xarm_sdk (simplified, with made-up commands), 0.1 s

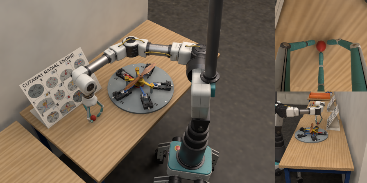R 624 62 18, 0 0 -100, -86 50 0, 41, tips 0 -27 200, 23 13 199, -24 13 199. Base. Camera 203 957 1346, 11 -64 -76, -99 -16 -1
arm.set_servo_cartesian([623.8, 62.5, 18.1, -179.9, 0.2, -120.2])
arm.set_gripper_position(200)
arm.move_thumb(0.0, -26.9, 199.9)
arm.move_index(23.3, 13.3, 199.1)
arm.move_middle(-23.6, 13.5, 199.0)
base.move(0.0, 0.0, 0.0)

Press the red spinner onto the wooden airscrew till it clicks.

arm.set_servo_cartesian([623.5, 63.1, 17.7, -179.9, 0.3, -120.2])
arm.set_gripper_position(185)
arm.move_thumb(0.0, -22.9, 199.9)
arm.move_index(21.3, 12.3, 200.1)
arm.move_middle(-22.6, 12.5, 200.0)
